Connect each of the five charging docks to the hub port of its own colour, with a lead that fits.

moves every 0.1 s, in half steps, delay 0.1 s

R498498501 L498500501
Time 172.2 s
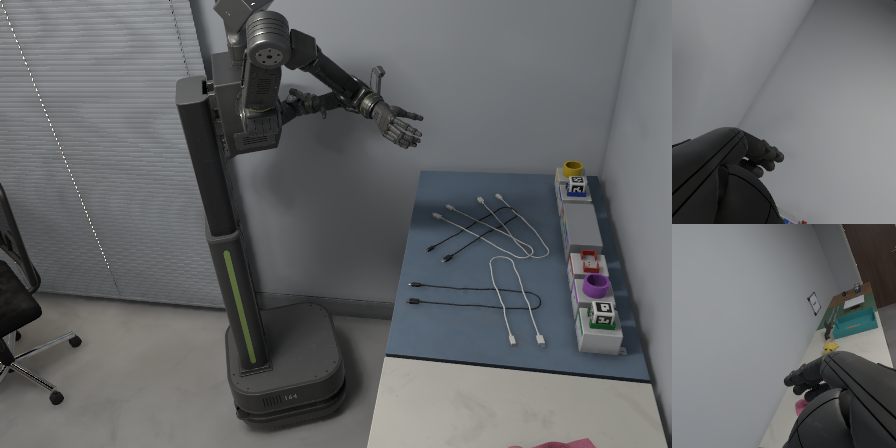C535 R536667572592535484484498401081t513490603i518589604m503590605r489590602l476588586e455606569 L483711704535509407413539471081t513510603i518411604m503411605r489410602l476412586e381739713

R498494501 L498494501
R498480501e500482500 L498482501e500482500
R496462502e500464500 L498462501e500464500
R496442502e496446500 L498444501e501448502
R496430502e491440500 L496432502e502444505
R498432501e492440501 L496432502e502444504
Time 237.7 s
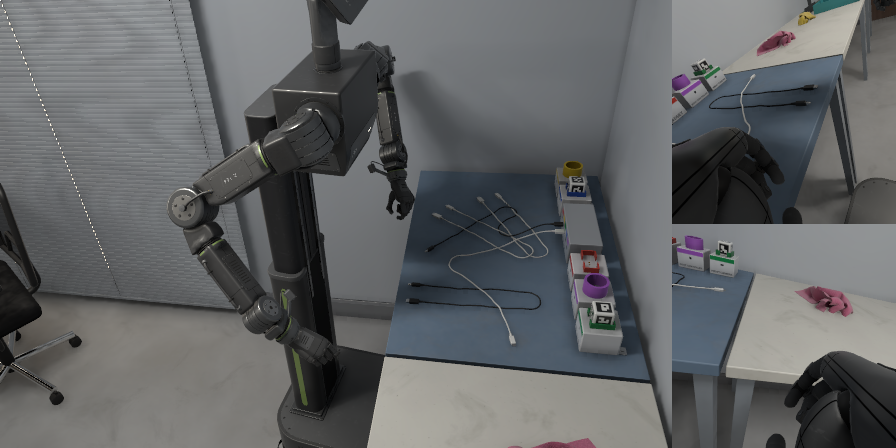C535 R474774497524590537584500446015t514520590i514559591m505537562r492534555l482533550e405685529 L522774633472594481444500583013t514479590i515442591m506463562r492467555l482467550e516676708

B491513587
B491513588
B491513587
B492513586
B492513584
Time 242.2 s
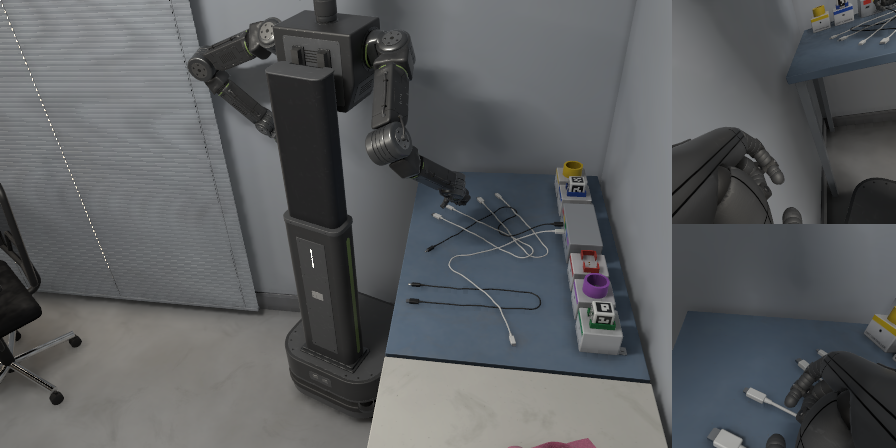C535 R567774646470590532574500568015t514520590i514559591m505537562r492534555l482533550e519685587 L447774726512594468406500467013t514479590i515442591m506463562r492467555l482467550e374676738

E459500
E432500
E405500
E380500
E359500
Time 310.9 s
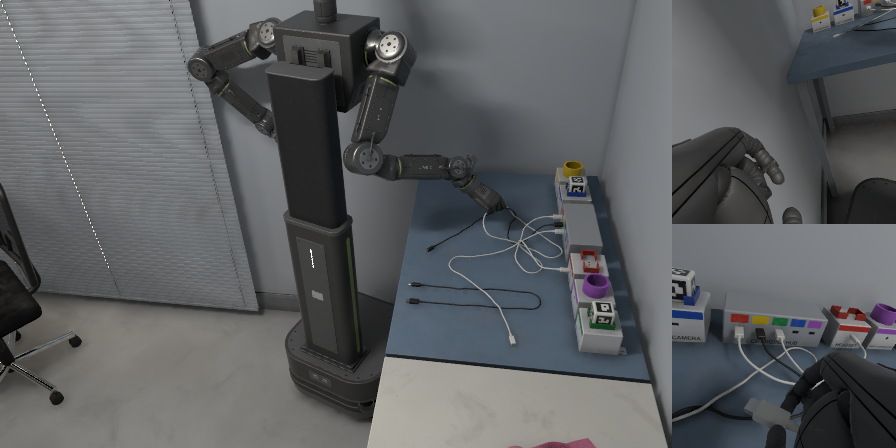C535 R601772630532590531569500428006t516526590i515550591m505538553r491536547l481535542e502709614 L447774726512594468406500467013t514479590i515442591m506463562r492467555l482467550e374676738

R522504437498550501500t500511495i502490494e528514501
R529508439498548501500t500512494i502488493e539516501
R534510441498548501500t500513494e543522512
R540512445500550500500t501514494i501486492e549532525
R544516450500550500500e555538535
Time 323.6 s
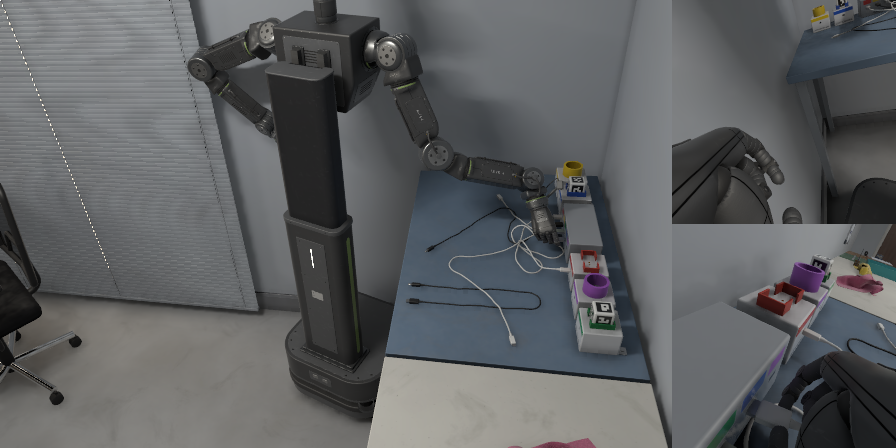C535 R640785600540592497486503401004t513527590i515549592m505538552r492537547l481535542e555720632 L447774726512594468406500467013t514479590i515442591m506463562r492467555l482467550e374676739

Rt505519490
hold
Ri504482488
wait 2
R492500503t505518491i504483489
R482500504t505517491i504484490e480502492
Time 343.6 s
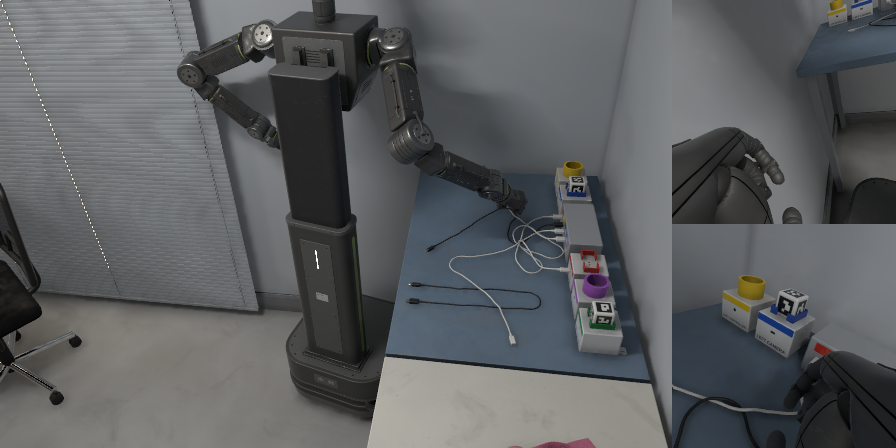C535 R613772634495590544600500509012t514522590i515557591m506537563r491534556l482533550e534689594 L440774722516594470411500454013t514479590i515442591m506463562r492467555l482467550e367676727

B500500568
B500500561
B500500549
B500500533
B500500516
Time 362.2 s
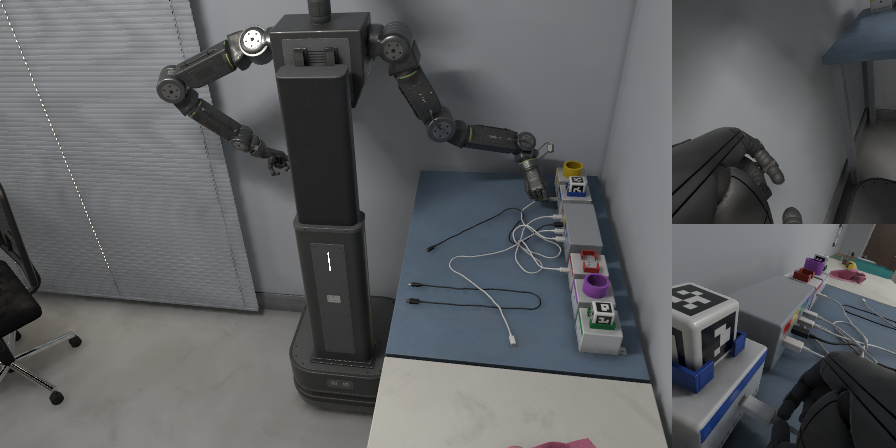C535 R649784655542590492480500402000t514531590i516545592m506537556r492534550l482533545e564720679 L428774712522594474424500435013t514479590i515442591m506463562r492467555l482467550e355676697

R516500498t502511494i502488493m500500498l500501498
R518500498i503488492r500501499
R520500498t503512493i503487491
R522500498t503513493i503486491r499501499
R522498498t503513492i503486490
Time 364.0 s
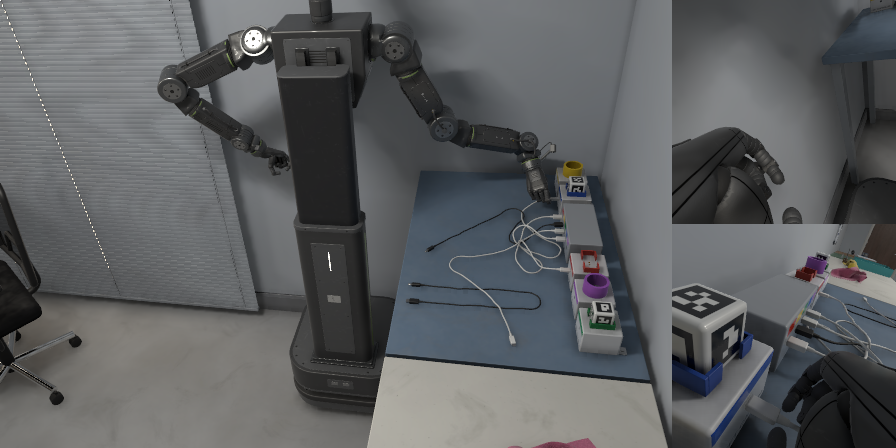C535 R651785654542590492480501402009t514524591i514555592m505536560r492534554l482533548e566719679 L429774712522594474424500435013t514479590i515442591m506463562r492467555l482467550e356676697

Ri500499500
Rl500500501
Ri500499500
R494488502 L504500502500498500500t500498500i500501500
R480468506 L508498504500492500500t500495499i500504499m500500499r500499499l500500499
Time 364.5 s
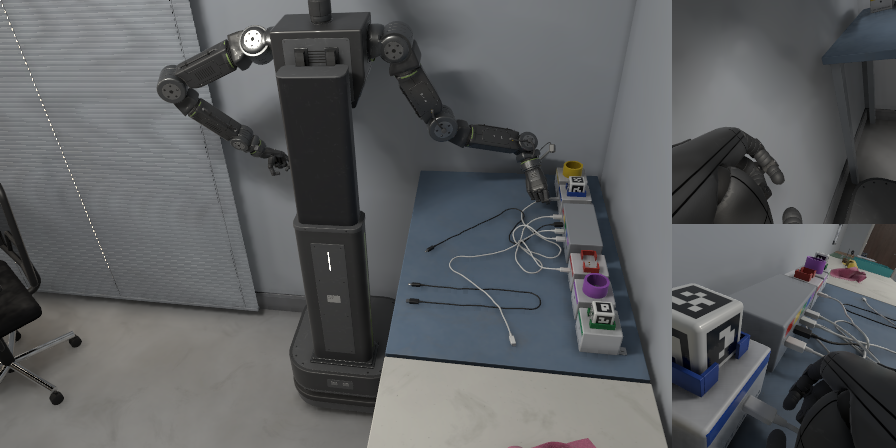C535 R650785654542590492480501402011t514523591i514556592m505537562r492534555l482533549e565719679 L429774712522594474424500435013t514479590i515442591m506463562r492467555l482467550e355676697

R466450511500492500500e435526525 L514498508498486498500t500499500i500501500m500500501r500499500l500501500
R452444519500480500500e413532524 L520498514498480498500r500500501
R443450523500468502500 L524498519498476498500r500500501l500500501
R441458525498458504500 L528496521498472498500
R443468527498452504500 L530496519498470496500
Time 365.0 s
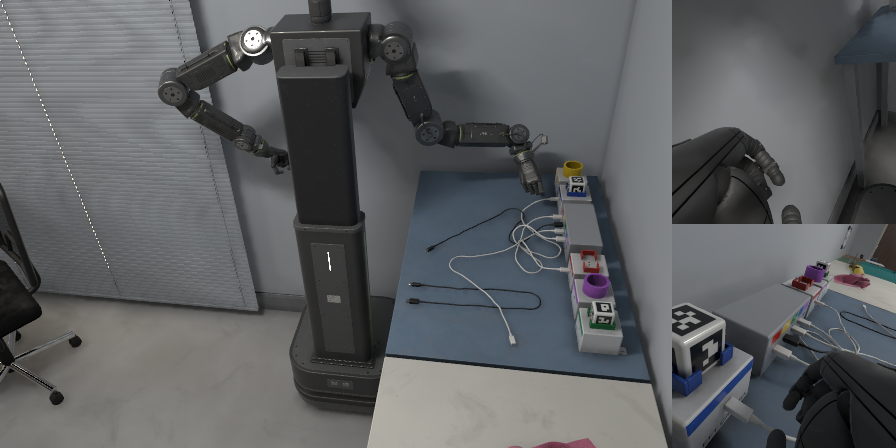C535 R644777657542591496488501401010t514523591i514556592m505537562r492534555l482533550e553724682 L432774714525594475430500428011t514477590i515444591m506463563r492466556l482468550e356678695

R445472529500450504500e405518454 L532496519498470496500
R443478531500450502500e409512434 L530496519498470496500
R443480531500450502500e418504416 L530496519498472498500
R443484533500448504500e424496410 L530496519498472498500
R443484535500448504500e434490405 L532496519498472496500
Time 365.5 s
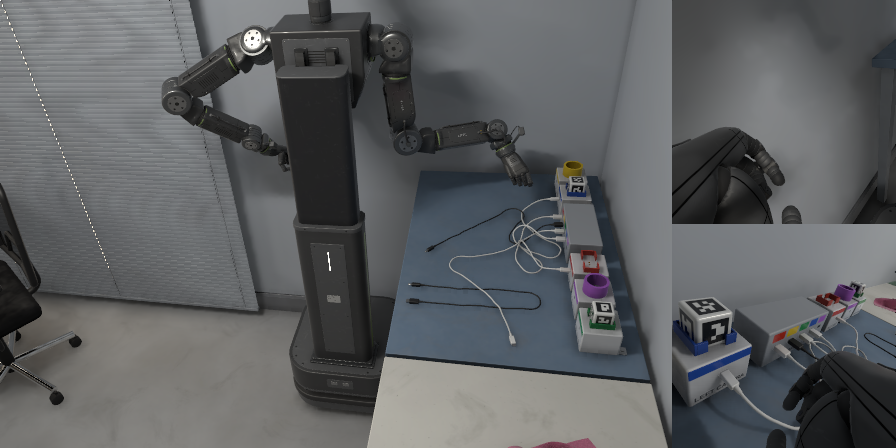C535 R632771663539592508520500402010t514523591i514556592m505537562r492534555l482533550e535728673 L438773718532592480446500416011t514477590i515444591m506463563r492466556l482467550e359683688

R443486535500448504500e442484403 L532496521498470496500
R443486535500448504500e450478399 L532496521498470496500
R443488535500448504500e458470397 L532496519498470496500
R443488535500448504500e468464397 L532496519498472496500
R443488535498448504500e478458397 L532496519500472496500
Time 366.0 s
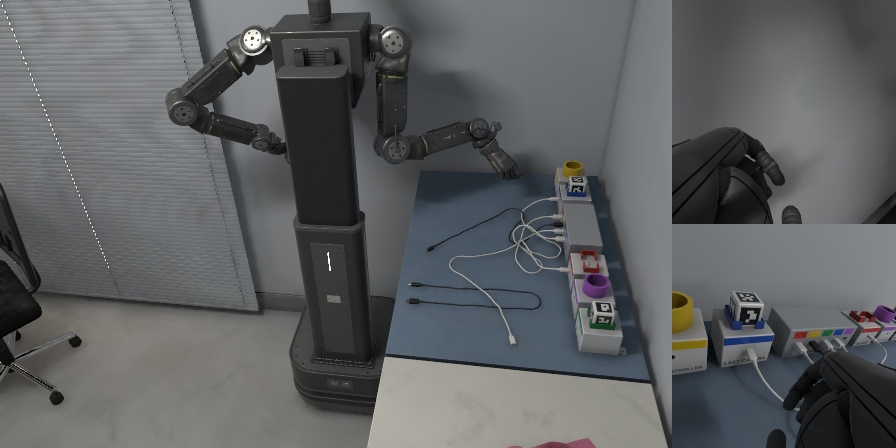C535 R621768670532593520553500415010t514523591i514556592m505537562r492534555l482533550e524725655 L444772722538591485464500407011t514477590i515444591m506463563r492466556l482467550e363689681

R443488535498448504500e488452398 L532496521500472498500
R447488533498452504500e500450402 L530496519500472498500
R453490531500456504500e510450410 L526496517500476498500
R461492525500464504500e518454424 L522496514500480498500
R472494519500472502500e519462440 L516498512500486498500
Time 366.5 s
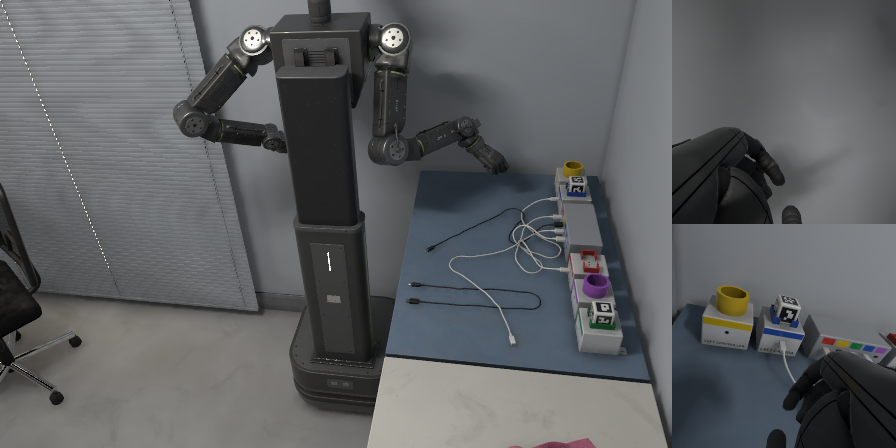C535 R610765677523594527578500437010t514523591i514556592m505537562r492534555l482533550e521716636 L450771726542590492482500402011t514477590i515444591m506463563r492466556l482467550e371696673

R482496514500482502500e517472458 L512498508500490498500
L506500506
R496500504
R498500502500498500500
hold
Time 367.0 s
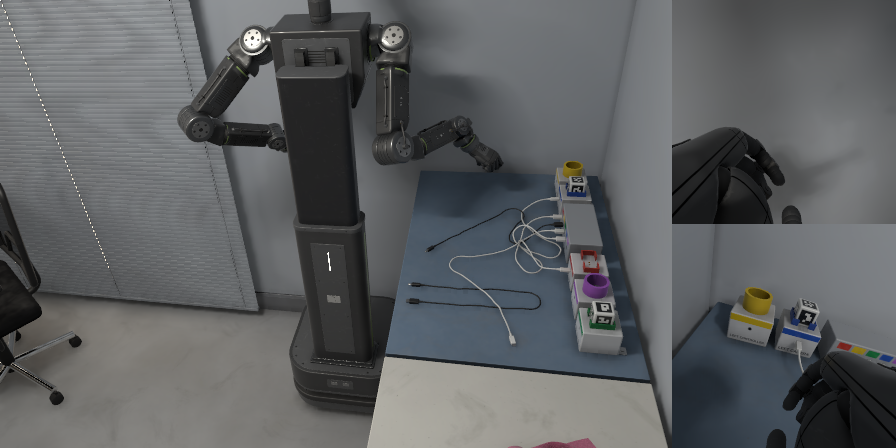C535 R606765680518594530585500448010t514523591i514556592m505537562r492534555l482533550e524711628 L452771728543590495489500401011t514477590i515444591m506463563r492466556l482467550e374699670

L500500500
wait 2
B500500499
B499499495
B498498489
B497496482
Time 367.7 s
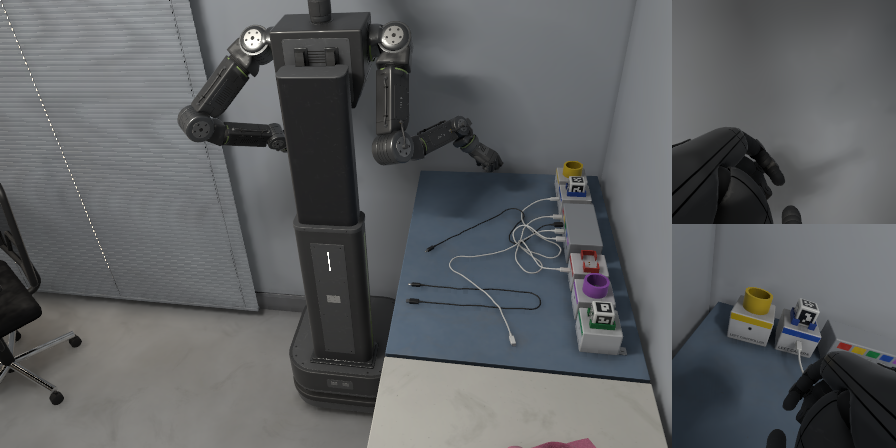C535 R606764678518594529585500447010t514523591i514556592m505537562r492534555l482533550e523711627 L453771728544590495488500401011t514477590i515444591m506463563r492466556l482467550e374698671

B496495476
B495494469
B494493464
B493492458
B492491453
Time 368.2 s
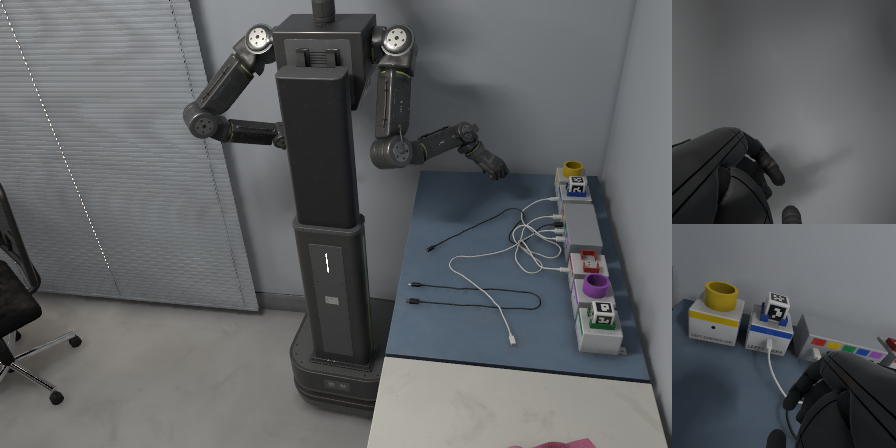C535 R609765664521594528580500440010t514523591i514556592m505537562r492534555l482533550e522711621 L460771727543590491479500402011t514477590i515444591m506463563r492466556l482467550e377698677

B491490447
B490489442
B489488438
B488488434
B488487429
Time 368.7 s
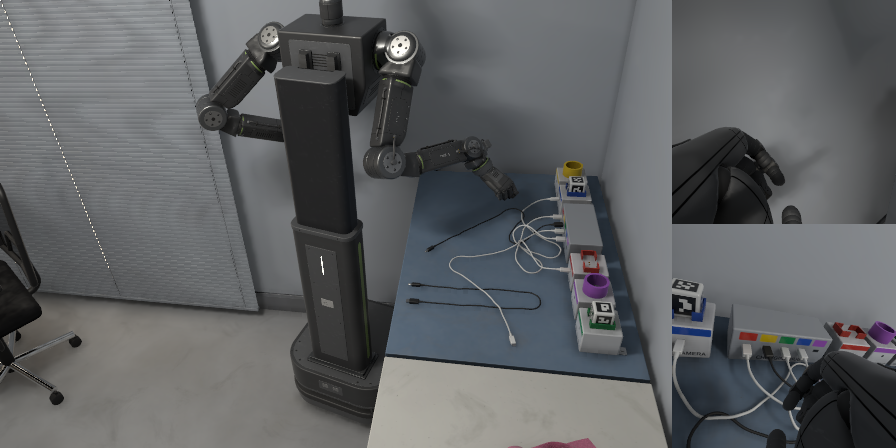C535 R609765629526594523565500424010t514523591i514556592m505537562r492534555l482533550e513711603 L478771722540590482458500409011t514477590i515444591m506463563r492466556l482467550e387698693

B487486425
B487485422
B486485419
B485485417
B484484414
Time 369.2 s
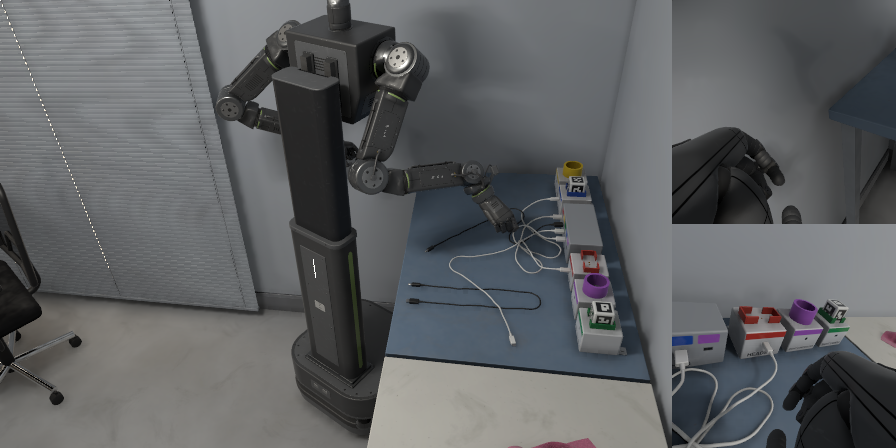C535 R600765590531594515544500410010t514523591i514556592m505537562r492534555l482533550e503711590 L496771713534590473437500422011t514477590i515444591m506463563r492466556l482467550e399698706

B484484413
B485483411
B485483411
B484483410
B483484410
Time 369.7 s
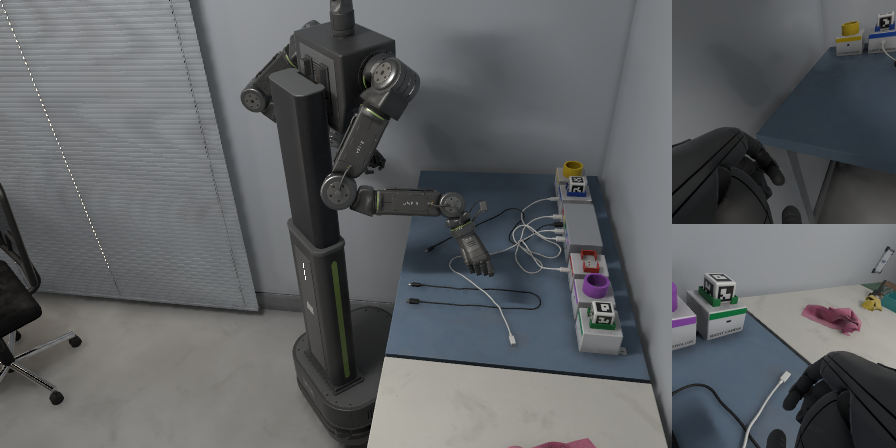C535 R575765545534594505514500401010t514523591i514556592m505537562r492534555l482533550e483711576 L514771694524590463416500445011t514477590i515444591m506463563r492466556l482467550e420698718

B484484410
B485484411
B485484413
B485484414
B485484417
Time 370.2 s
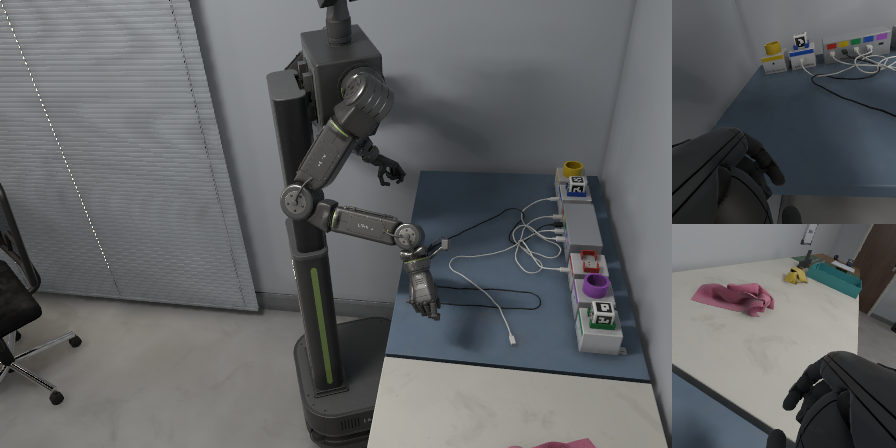C535 R537765510534594494482500402010t514523591i514556592m505537562r492534555l482533550e459711568 L526771671511590458403500475011t514477590i515444591m506463563r492466556l482467550e444698723

B486485419
B486486422
B487486425
B488486430
B489487434
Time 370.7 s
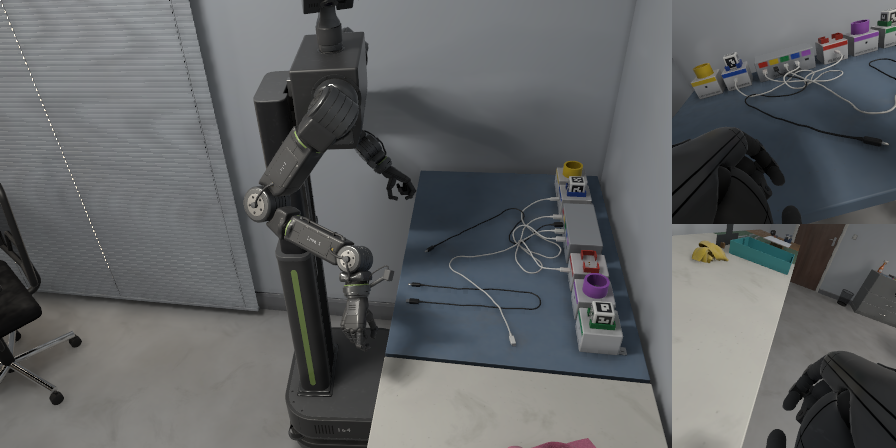C535 R491765489531594484453500412010t514523591i514556592m505537562r492534555l482533550e433711569 L530771645497590456400500506011t514477590i515444591m506463563r492466556l482467550e470698720

B489489438
B490490443
B491490448
B492491453
B493492458
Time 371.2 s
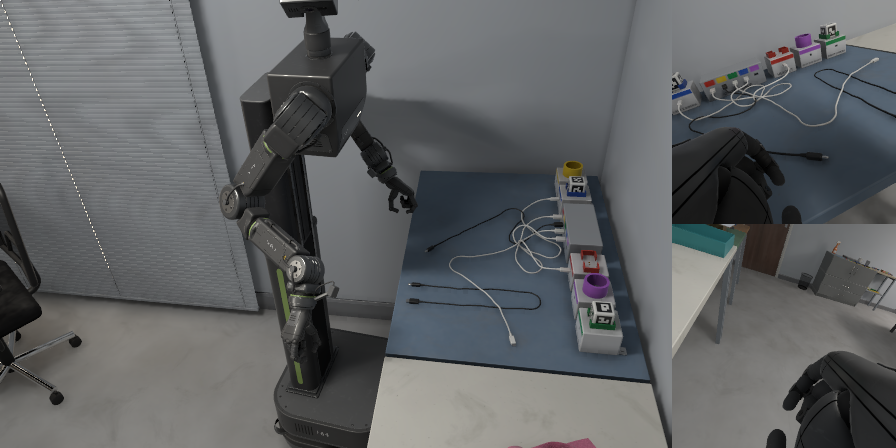C535 R457765484527594478435500424010t514523591i514556592m505537562r492534555l482533550e418711574 L529771628488590458404500527011t514477590i515444591m506463563r492466556l482467550e485698714

B494493464
B495494471
B496495477
B497497483
B498498488
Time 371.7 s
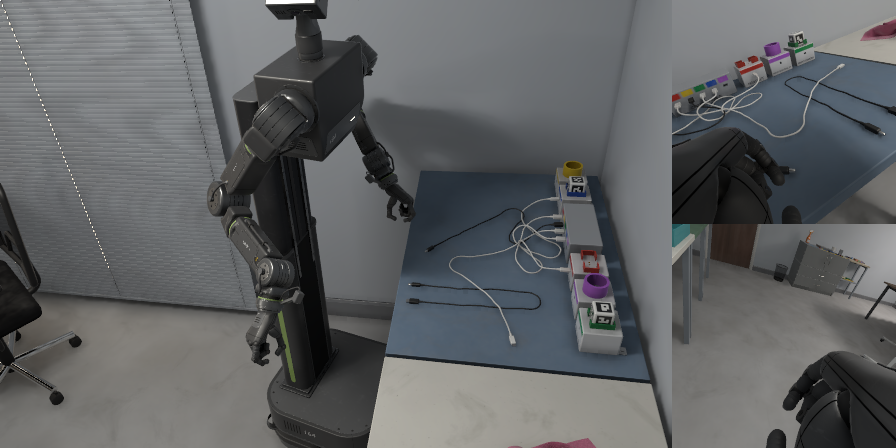C535 R440765484524594475428500431010t514523591i514556592m505537562r492534555l482533550e411711577 L526771620484590459407500537011t514477590i515444591m506463563r492466556l482467550e491698710

hold
B501503491
B502511479
B503520461
B504528446
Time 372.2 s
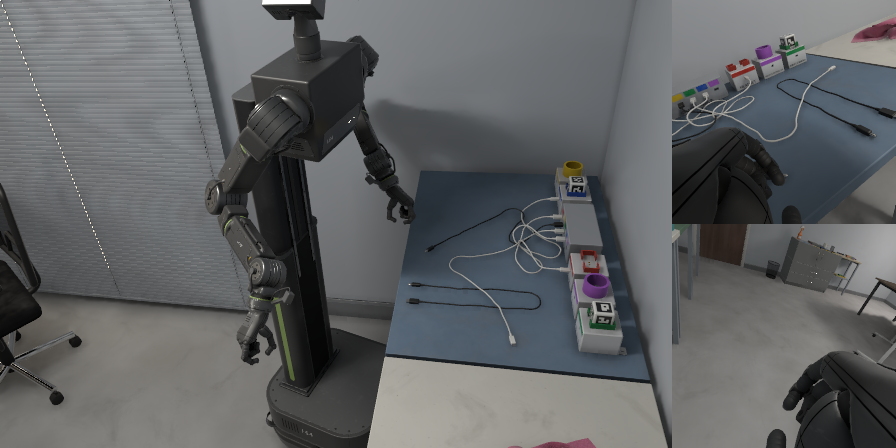C535 R434765485523594474424501434010t514523591i514556592m505537562r492534555l482533550e410711580 L527771617482590460409500541011t514477590i515444591m506463563r492466556l482467550e496698710

B506534435
B507537429
B507537428
B507535431
B506531439
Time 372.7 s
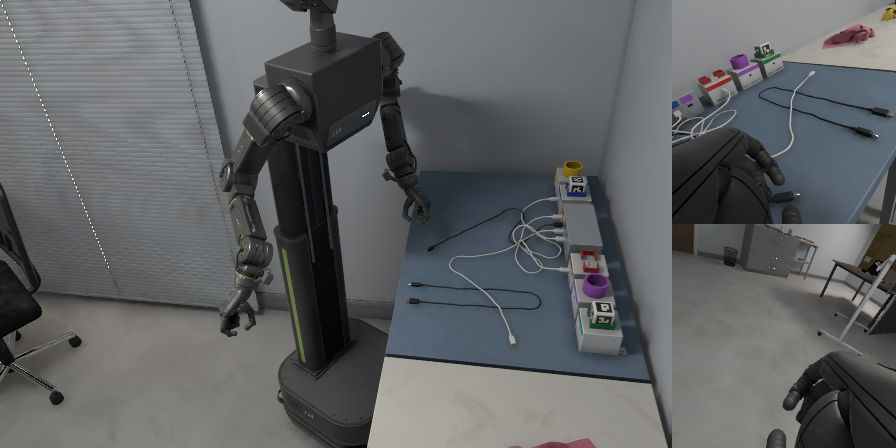C535 R417764512516594469410500455010t514523591i514556592m505537562r492534555l482533550e418711611 L539771616473590466422500562011t514477590i515444591m506463563r492466556l482467550e535699712

B504525451
B503517466
B501509483
hold
hold
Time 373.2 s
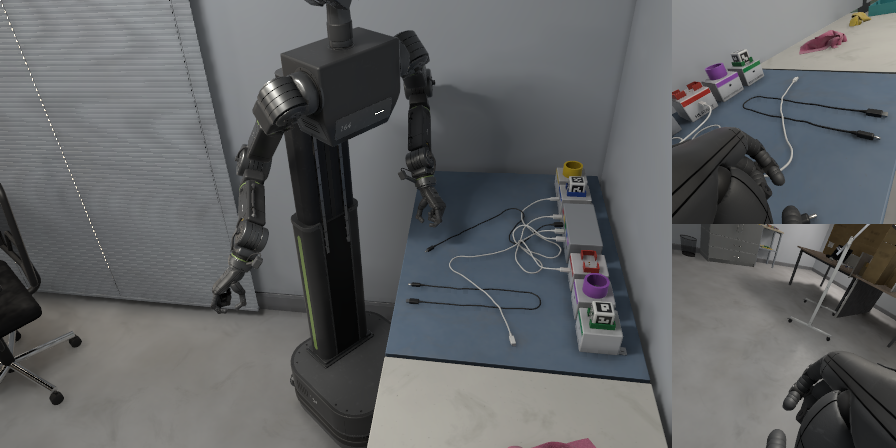C535 R411764526511594467405500468010t514523591i514556592m505537562r492534555l482533550e423711622 L546771614468590470431500572011t514477590i515444591m506463563r492466556l482467550e551699710

hold
hold
hold
hold
E508500
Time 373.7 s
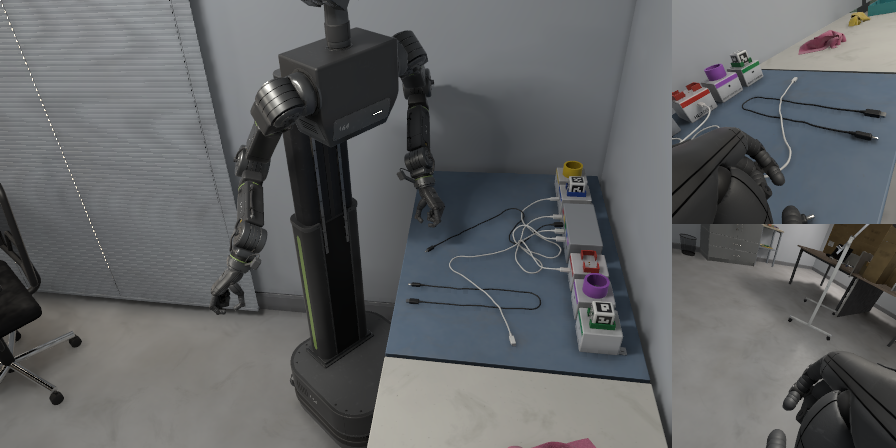C535 R410765525511594467405500467010t514523591i514556592m505537562r492534555l482533550e423711622 L545771613469590470431500572011t514477590i515444591m506463563r492466556l482467550e550698710

E525500
E550500
E577500
E604500
E628500
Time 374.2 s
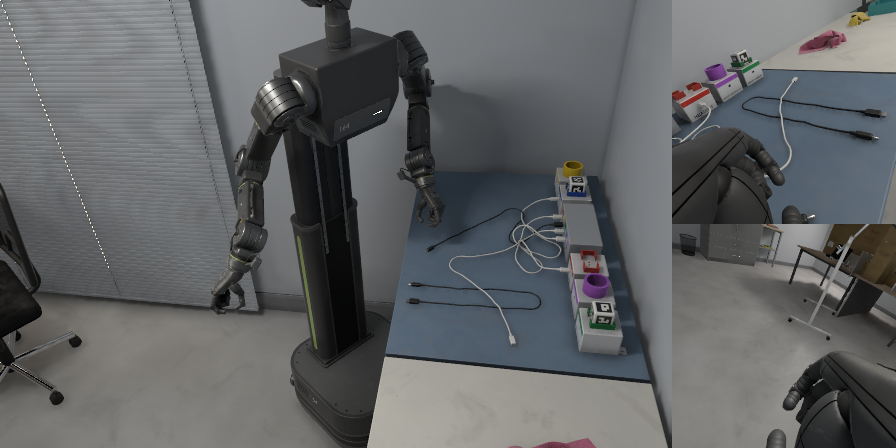C535 R410765525511594467405500467010t514523591i514556592m505537562r492534555l482533550e423711622 L545771613469590470431500572011t514477590i515444591m506463563r492466556l482467550e550698710

E649500
E665500
E676500
E682500
E683500
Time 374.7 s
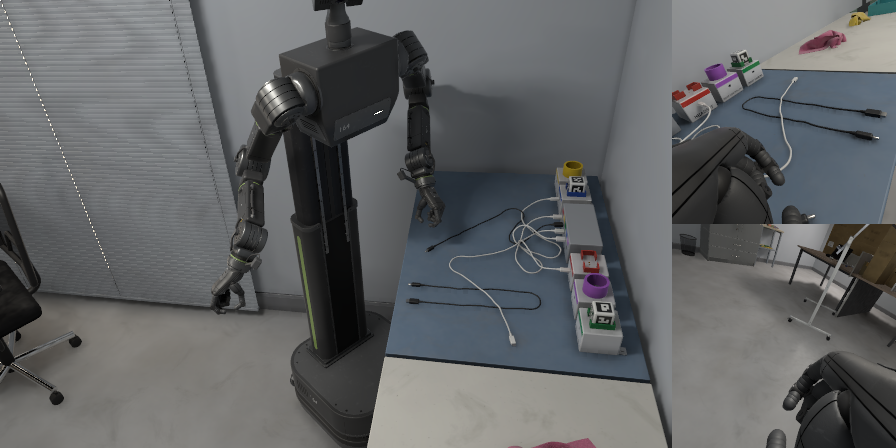C535 R410765525511594467405500467010t514523591i514556592m505537562r492534555l482533550e423711622 L545771613469590470431500572011t514477590i515444591m506463563r492466556l482467550e550698710

E678500
E669500
E654500
E635500
E611500
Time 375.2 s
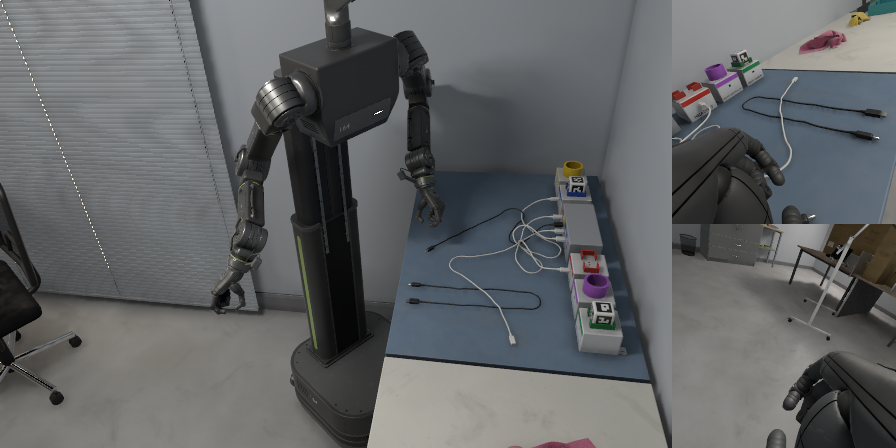C535 R410765525511594467405500467010t514523591i514556592m505537562r492534555l482533550e423711622 L545771613468590470431500572011t514477590i515444591m506463563r492466556l482467550e550698710

E584500
E555500
hold
hold
hold
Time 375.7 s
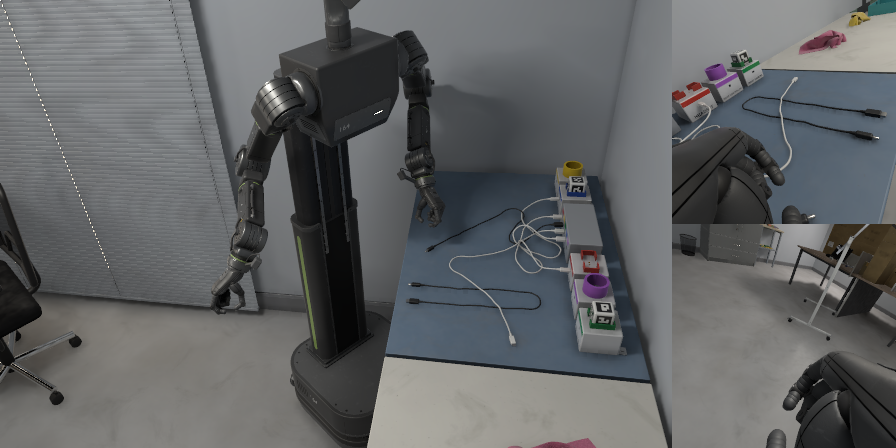C535 R410765525511594467405500467010t514523591i514556592m505537562r492534555l482533550e423711622 L545771613469590470431500572011t514477590i515444591m506463563r492466556l482467550e550698710

hold
hold
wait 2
L512516499500504500500
L522534497500508500500
L534550496500512500500
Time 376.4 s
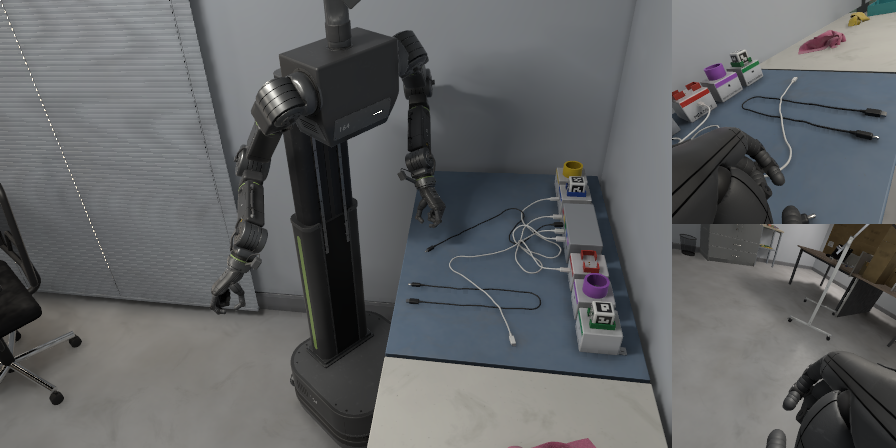C535 R410765525511594467405500467010t514523591i514556592m505537562r492534555l482533550e423711622 L546772613468590470431500573011t514477590i515444591m506463563r492466556l482467550e551699710

L540556496500514500500
L538552496500514500500
L530540498500512500500
L518524497
hold
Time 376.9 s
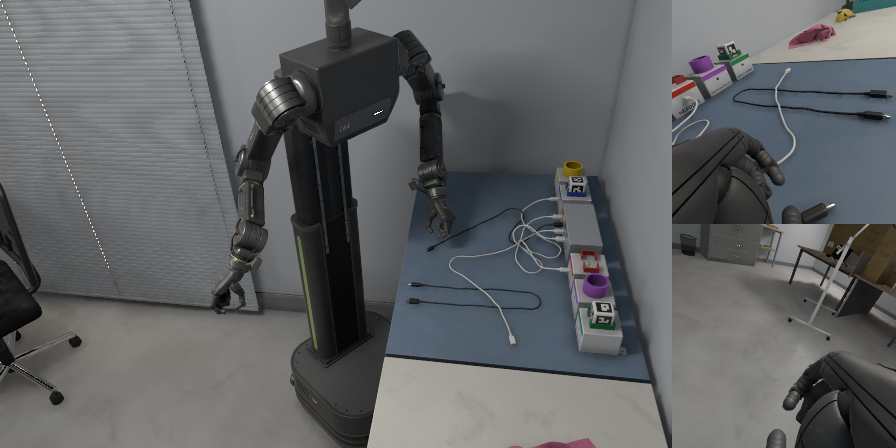C535 R411764525511594467405500467010t514523591i514556592m505537562r492534555l482533550e423711622 L553782613465590473438500579011t514477590i515444591m506463563r492466556l482467550e559701705

L504504500
hold
hold
hold
L496510496
L490524493
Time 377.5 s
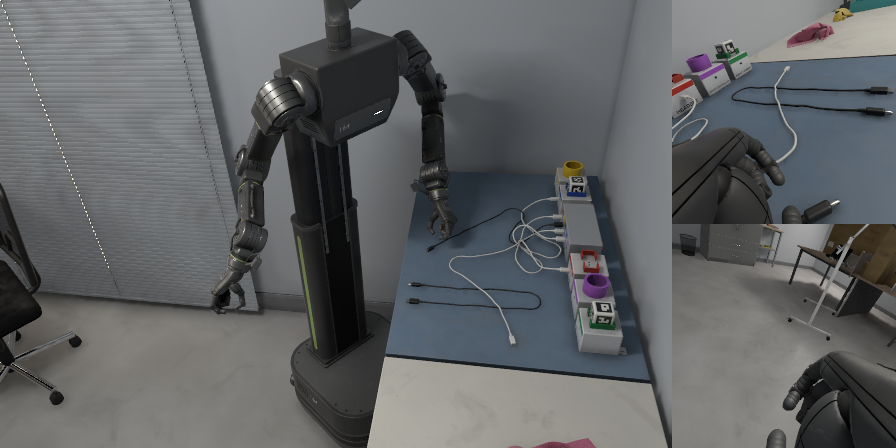C535 R410765525511594467405500467010t514523591i514556592m505537562r492534555l482533550e423711622 L553783613465590473439500579011t514477590i515444591m506463563r492466556l482467550e560702705

L483538489
L481546489
L481544489
L484538491
L490526491
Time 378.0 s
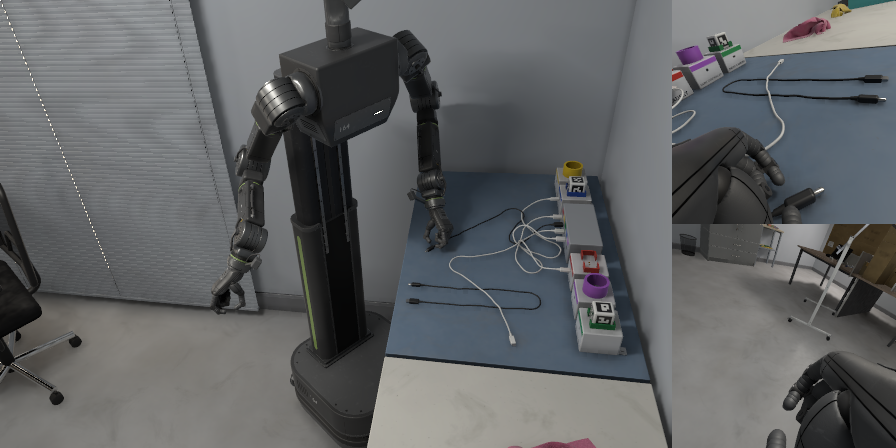C535 R410765525511594467405500467010t514523591i514556592m505537562r492534555l482533550e423711622 L550790611465590473439500579011t514477590i515444591m506463563r492466556l482467550e555706702

L494518494
hold
hold
hold
Lt500498500i500502500
Lt500495500i500505500
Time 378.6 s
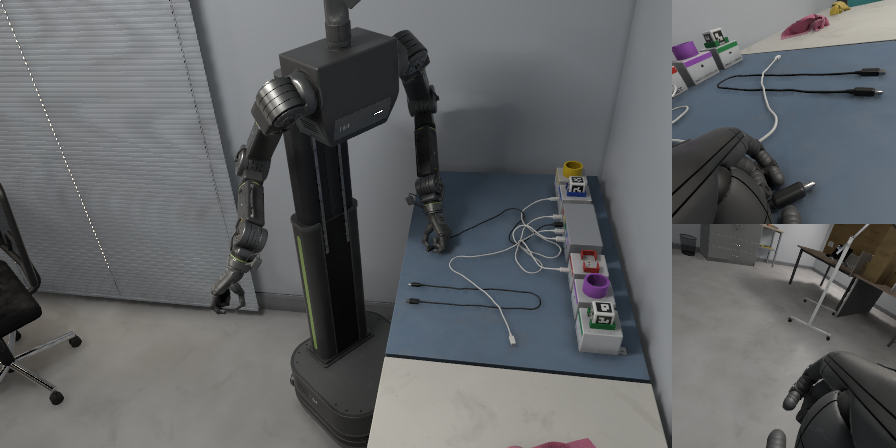C535 R410765525511594467405500467010t514523591i514556592m505537562r492534555l482533550e423711622 L549793610465590473439500579011t514477590i515444591m506463563r492466556l482467550e553709700

hold
Li500504500
Li501504500
L500502500i501504500
Lt500498500i501504500
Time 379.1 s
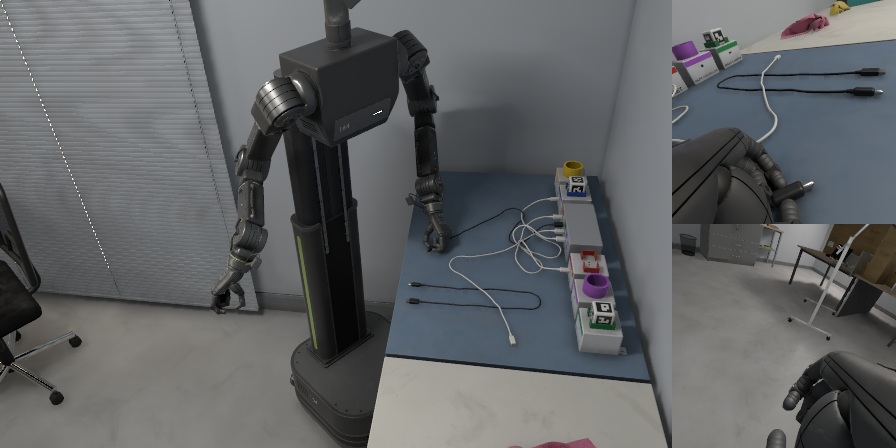C535 R410765525511594467405500467010t514523591i514556592m505537562r492534555l482533550e423711622 L549793610465590473439500579003t515472590i516450592m506463563r492466556l482467550e553709700

Lt500502500i500501500
Lt500498499i500503498m500500498r500500499l501500499
Lt501495497i501506496m500500497r500500497l501500498
Lt501493497i501506496
Li501506498m500500497l501500498
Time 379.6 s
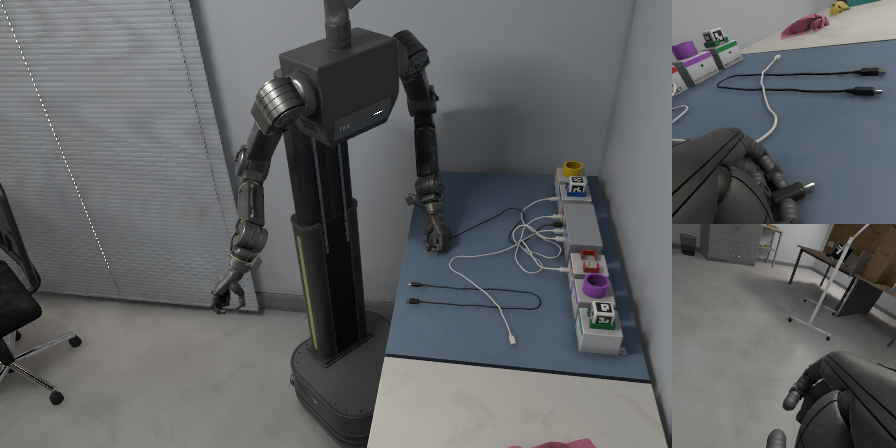C535 R410765525511594467405500467010t514523591i514556592m505537562r492534555l482533550e423711622 L549793610466590473439500579002t515472589i516452591m506463560r492466554l482467549e553709700

Lt500496499i500504499r500500498l501500498
Lt499497499i500503499m500500497r500500498
Lt500496499i501504499r500500498l500500498
Lt500495498i501504498m500500497r500500498l500500498
Li501505498r500500498l500500498
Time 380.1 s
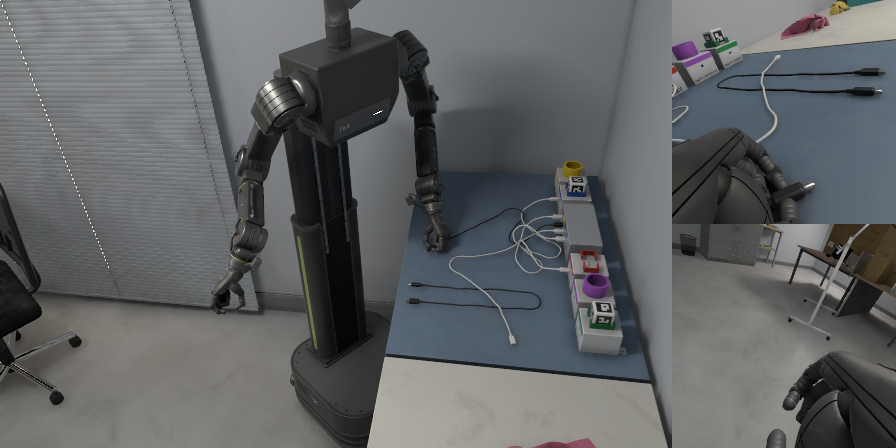C535 R410765525511594467405500467010t514523591i514556592m505537562r492534555l482533550e423711622 L549793610466590473439500579002t515472590i516452591m506463557r492466551l483467546e553709700

R506500500500498500500 L502492500502498500500t501491496i502509495m500500498r500500498
R514500501500492500500e486490503 L502472500502494500500t501488494i502512493m500500498r500499498l500499499
R526500503500486500500e472480504 L504452502500486500500t501490495i501510494l500499499
R536500506500478500500e456470504 L510438509500472500500t501493497i499507496m500499498l500499499
R544500508500472500500e448466501 L517436515500460500500t501494498i500506497r499499499l500499499
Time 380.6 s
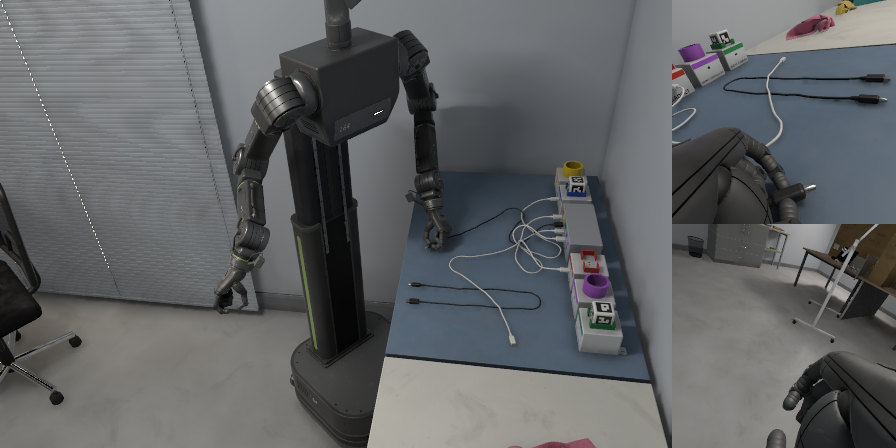C535 R414764526513594468408500462010t514523591i514556592m505537562r492534555l482533550e420708622 L550787611467590471434500575002t514472590i516452592m506463553r492465548l482466544e551706703

R548502509500470500500e450466501 L529442526500454500500t501492497i501507496
R550502509500468500500e460472502 L540452534500450500500t501491496i501509495l500499499
R552502509500468498500 L550464541500450500500t502489495i502510494r500499499
R552500509500468498500 L558476545500450498500t502488494i503511493
R552500509500470500500 L560486547500450498500t502487493i503512492
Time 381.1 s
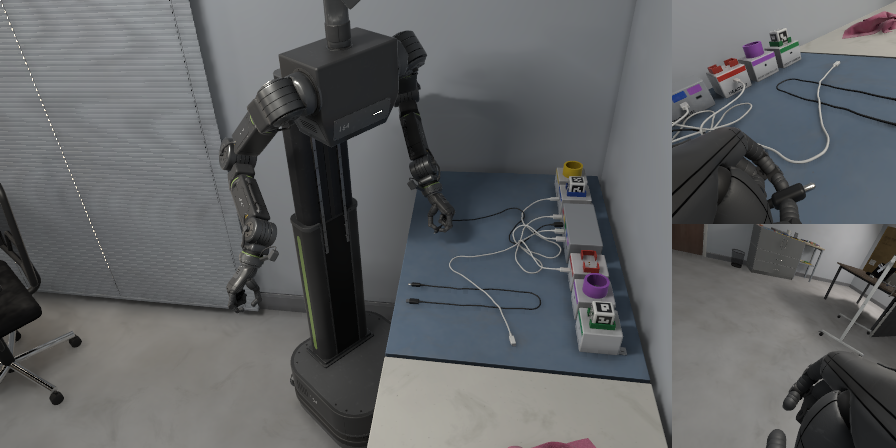C535 R423765528520594472418500443010t514523591i514556592m505537562r492534555l482533550e412703623 L557778617478590462413499550002t515472590i515452592m506462552r491464547l482465543e536702709

R554500507500470500500 L559494549500450498500t502486493i503513492
R552502507500470500500 L557496551500450498500
R552502507502468500500 L555498551500450498500
R552502507500468500500e471484486 L553498553500448500500e433500484
R552500507500468500500e465482480 L553500555500448500500
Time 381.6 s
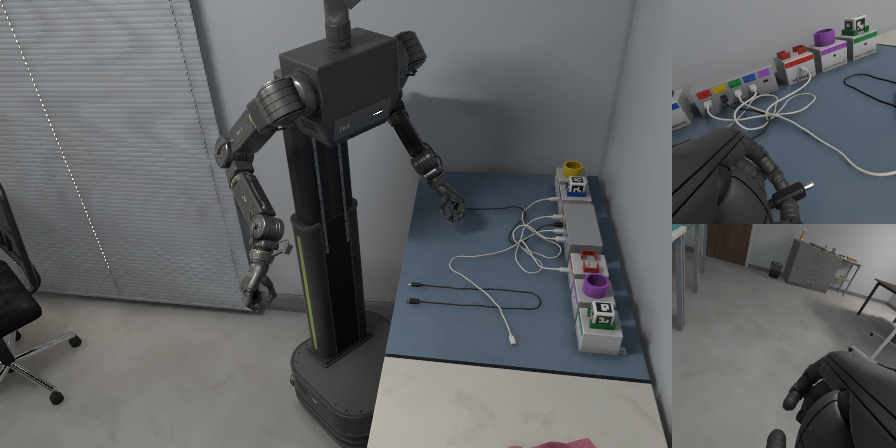C535 R434765530525594476431500427010t514523591i514556592m505537562r492534555l482533550e410701623 L569777627492590457402500518002t515472590i515452592m506462552r492464547l482465543e521701709

R554500509500468498500e467484478 L551500555502448500500
R554500509500468498500e473488481 L549500557502450498500e459502482
R552502509500470500500e479492481 L547500557502450498500e473502487
R552500507500470500500e481494479 L547500559500450498500e486500493
R552502507502470500500 L547500561500450500500e492502494
